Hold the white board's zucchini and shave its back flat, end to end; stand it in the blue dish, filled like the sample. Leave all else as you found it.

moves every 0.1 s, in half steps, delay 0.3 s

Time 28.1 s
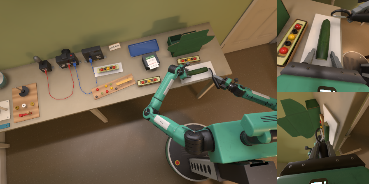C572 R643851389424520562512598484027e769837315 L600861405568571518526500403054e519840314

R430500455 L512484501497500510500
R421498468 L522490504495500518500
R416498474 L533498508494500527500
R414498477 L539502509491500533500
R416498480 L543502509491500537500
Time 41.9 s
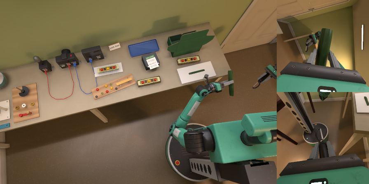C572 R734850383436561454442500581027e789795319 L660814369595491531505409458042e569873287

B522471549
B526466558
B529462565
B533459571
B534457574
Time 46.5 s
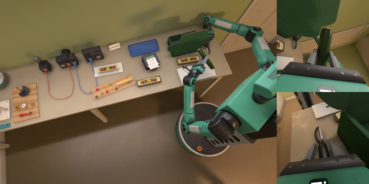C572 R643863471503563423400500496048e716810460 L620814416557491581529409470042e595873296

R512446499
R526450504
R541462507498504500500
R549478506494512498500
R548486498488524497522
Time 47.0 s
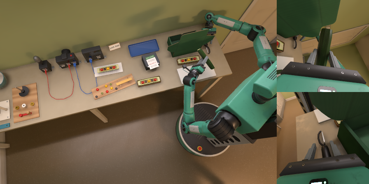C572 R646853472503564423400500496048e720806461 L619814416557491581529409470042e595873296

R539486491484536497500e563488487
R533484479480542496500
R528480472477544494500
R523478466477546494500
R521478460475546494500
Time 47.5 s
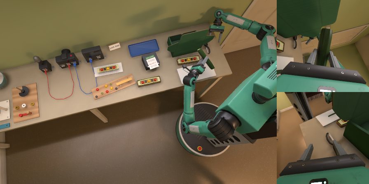C572 R657849471483554417402504522070e737802458 L620814417558491581529409470042e595873296

R519478456475544494500
R516476453473544494500
R512474449473542494500
R510474447472542496500
R508474445470542496500
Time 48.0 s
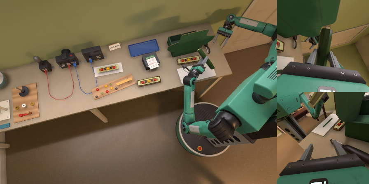C572 R663844460451537421421519558070e759794449 L620814416558491581529409470042e595873296

R506474443470540496500
R502474442468538498500
R498474442466538501500
R494474442466536501500
R490472443464534501500
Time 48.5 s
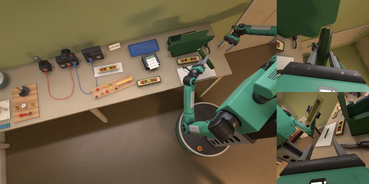C572 R665837446424518438449541576070e774778439 L620814416557491581529409470042e595873296

R486472443462532505500
R482474443460532507500
R476474446460530507500
R472474450459526509500
R464474453457524511500
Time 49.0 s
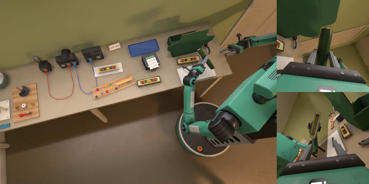C572 R662831431407498464472566570070e779768434 L620814416557491581529409470042e595873296

R456476455457522513500
R455480461459518515500
R452482470461512515500
R460486479471506512500
R473490486483504509500
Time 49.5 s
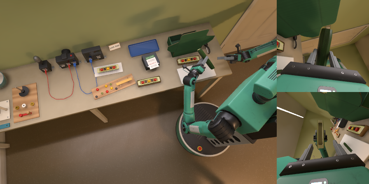C572 R651825418403478489476586544070e775779438 L620814416557491581529409470042e595873296

R487494491490502505500
hold
hold
R500498498
hold
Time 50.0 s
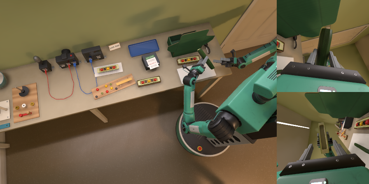C572 R645823415405470497471591531070e771789441 L620814416557491581529409470042e595873296

hold
R496496496
R488494495
R473490492
R457486489500502500480e473532516
R443482486500506500500
R435482487500506500500
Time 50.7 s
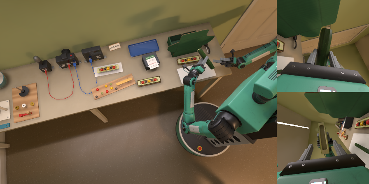C572 R642822415405470497471591531070e770791441 L620814416557491581529409470042e595873296

R439484487500504500500
R447484488500504500500
R463488491
R481492493500502498500
R494496496
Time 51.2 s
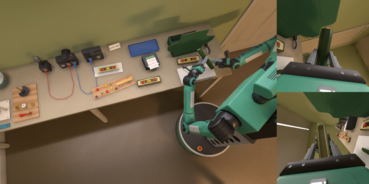C572 R626818412405470501472591532050e758805446 L619814417557491581529409470042e595873296

R498498496500500500500
hold
hold
R500498498500500500496
hold
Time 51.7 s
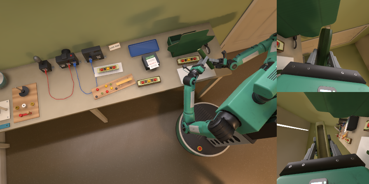C572 R622817412404471502473591532050e756808447 L620814416557491581529409470042e595873296

R502498498500500500496
hold
R500498496500500500496
hold
R500498496500500500496 L500498496500500500506
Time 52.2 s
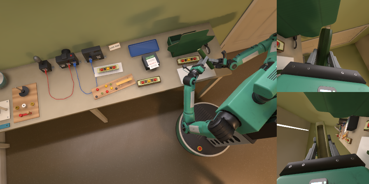C572 R623817412404471502473591531043e756807447 L620814416557491581529409470042e595873296

hold
hold
R500498498500500500506 L500498498502500500506
hold
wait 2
R500498496500500500506 L502498496500500500521
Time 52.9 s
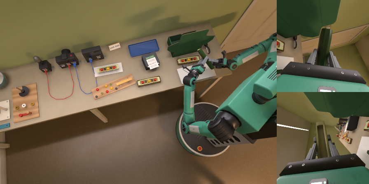C572 R622817412404470502472591531041e756808447 L620814417557491581529409470041e595873296

hold
hold
R500498498
hold
hold
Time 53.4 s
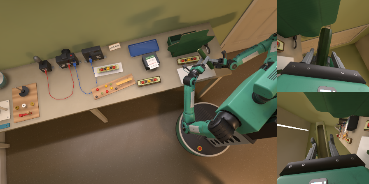C572 R622817412404471502473591531041e756808447 L620814416557491581529409470062e595873296

L498498494
L495498490
L488502473
L474506446
L464508427
L464508423
L469508438500500504500
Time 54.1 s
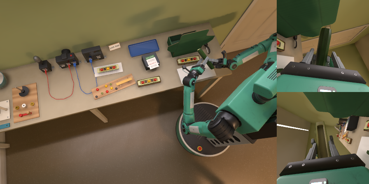C572 R622817412404470502472591531041e756808447 L618814413557491581529409470062e593873290

L473506460501500508500
L467506468501500518500
L449512462500502532500
R500498496 L432516453499504542500
L422518446498504548500e416458452
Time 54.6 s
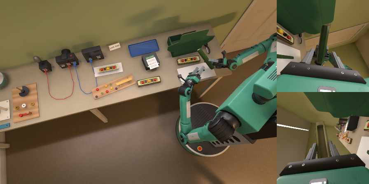C572 R622817412404471502472591531041e756807447 L608817397557494582533411470062e586872275

L419518442498506550500e420454450
L417518440500510550500e424448448
L417518442500512550500
L417518442498514550500
L417518440498516550500
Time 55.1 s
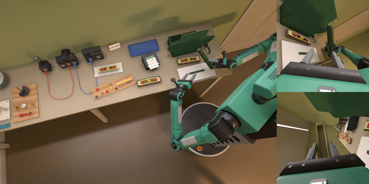C572 R622817412404471502473591531041e756807447 L588822383558520579566432469062e564860261

L417520440498520548500
L417520440498522546500e459448463
L415518442498522546500
L417516442495524544500
L421516444495526542500
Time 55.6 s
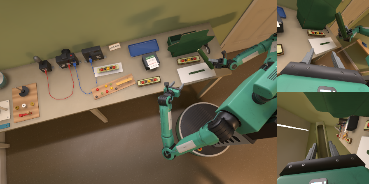C572 R622817412404471502473591531041e756807447 L565827367554548570584468457062e549844247

L436512453497522534500
L457508467498514522500
L477504482497508512500
L491502493498504506500
hold
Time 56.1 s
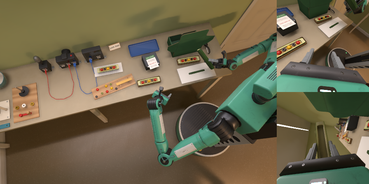C572 R622817411404471502473591531041e756807447 L544831353545568557580497440062e542832240

hold
hold
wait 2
L504498500
hold
hold
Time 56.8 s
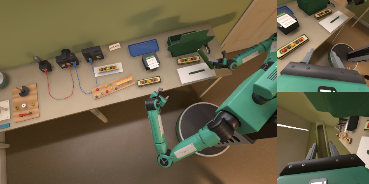C572 R622817411404471502473591531041e756807447 L542832352544571555578500438062e542831240

L502498500
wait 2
B501502501
B504507502
B507512503
B510516504
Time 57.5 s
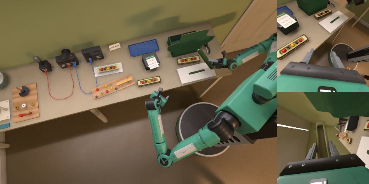C572 R622817411404470502472591531041e756807447 L542832352544571555578500438062e542831240

B512520505
B515525506
B518529507
B520533508
B522537509
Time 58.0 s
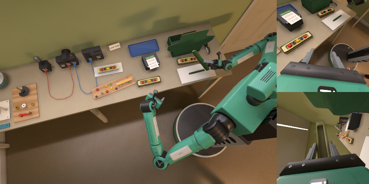C572 R610817408404470500472591531041e743807445 L531832347543571556579500439062e532831235

B524541510
B526544511
B528548512
B530550512
B532553513
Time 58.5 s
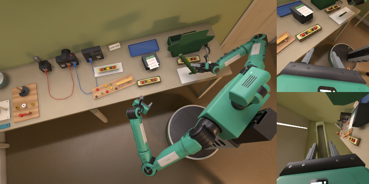C572 R582817400405470497471591530041e714807442 L506832336541571558582500442062e511831224

B533555513
B534558514
B535560515
B536561515
B537562515
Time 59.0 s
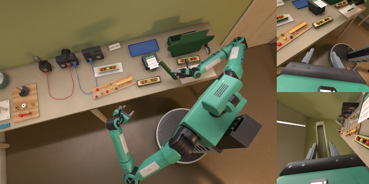C572 R544817387405471492469591528041e674807435 L471832319538571560584500446062e482831208

B537563515
B537563516
B537563516
B537563516
B537562515
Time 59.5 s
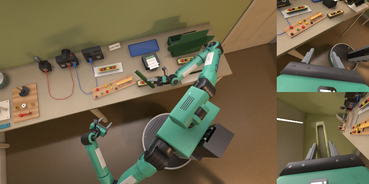C572 R501817369405471486468591526041e628807425 L432832298534571562587500451062e450831187

B537561515
B536560514
B534559514
B533557514
B532553514
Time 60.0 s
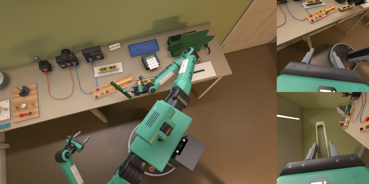C572 R460817349406471481466591525041e583807413 L395832274531571564590500456062e419831164

B530551513
B529548512
B527545511
B525542510
B522538509
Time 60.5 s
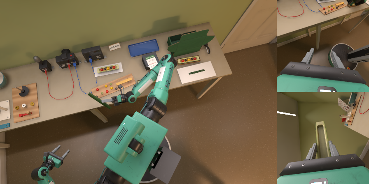C572 R425817330407471476465591523041e545807400 L364832251528571565592500461062e394831143

B520534508
B518530507
B516526506
B513521506
B510517505
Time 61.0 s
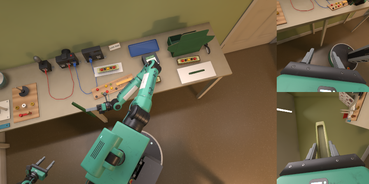C572 R402817316408471473464591522041e519807390 L344832235525571566593500464062e377831128

B508513503
B505508501
hold
hold
hold
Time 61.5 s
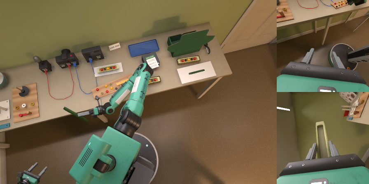C572 R392817309409471472464591521041e508807385 L335832228524570567594500466062e369831121

hold
hold
R498500504502498500500
R495502514504498500500
R487508537508494497500
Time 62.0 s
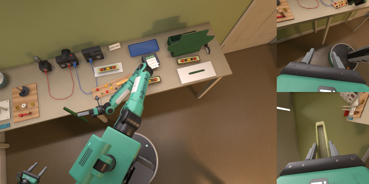C572 R392817310409471472464591521041e508807385 L335832228524571566594500466062e369831122

R476514558512488495500
R470516575516484495500
R467518587519482492500
R473518592519480488500
R481516594517478483500
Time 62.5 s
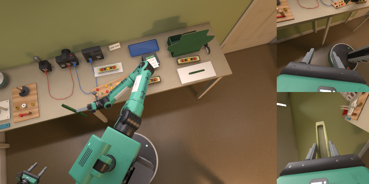C572 R387820322411476461465590526041e510799387 L335832228524571566594500466062e369831122

R493512591516476477500
R505506586514476471500
R520502579513480463500
R534498572513486457500
R545492565510492453500
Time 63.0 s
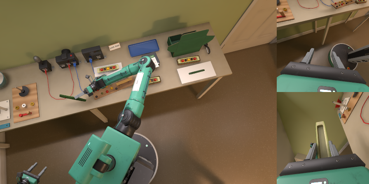C572 R382824348419500441475591534041e512787389 L335832228524571566594500466062e369831121

R553488560510498453500
R560486554512506453500
R564484549515512455500
R566484549515518457500
R568482547515524461500
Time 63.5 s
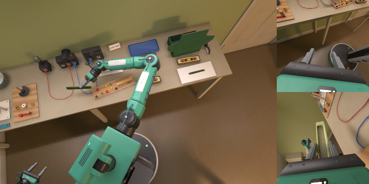C572 R395822367430538440512590543041e523778386 L335832228524571566594500466062e370831121

R566482547515530465500
R568482547515532467500e548496474
R566484547516534471500e544500475
R564484549516538473500e540500473
R564486549516538475500
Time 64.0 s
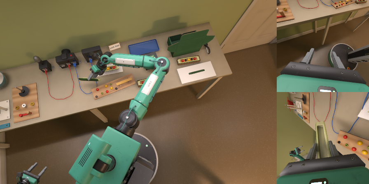C572 R413817380438569463553572545041e538775378 L335832228524571566594500466062e369832122

R562490551516540475500
R560492554516540477500
R559494558516540479500
R557498560515542481500
R555502564515544481500e506498496
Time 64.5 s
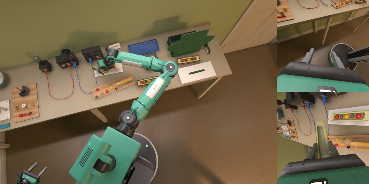C572 R431814395449586496582549529041e547774371 L335832228524571566594500466062e369832122

R553506568515542483500e504502498
R551512568515542483500
R549518568515542483500
R548520571515542483500
R548524571515540481500
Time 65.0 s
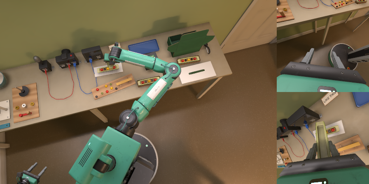C572 R446816413470592525595532497041e550772369 L335832228524571566594500466062e369831122

R550528570514540479500
R549530566512542479500
R551532564510542479500
R553534560510542479500
R556536556508542479500
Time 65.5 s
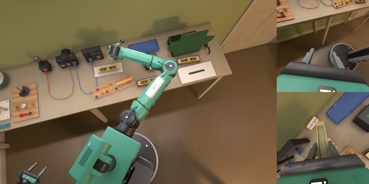C572 R459823433501590543591517463041e545771373 L335832228524571566594500466062e369831122

R558538552506542479500
R560538550507542481500
R564536545507542481500
R566536543505542482500
R567536541505542484500
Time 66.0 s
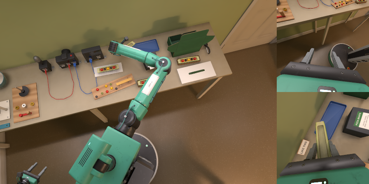C572 R475833449535584542571505430041e535773379 L335832228524571566594500466062e369831122

R567536537505542486500
R565532533505540486500
R560528527505536486500
R544520519503526490500
R525510510504514496500
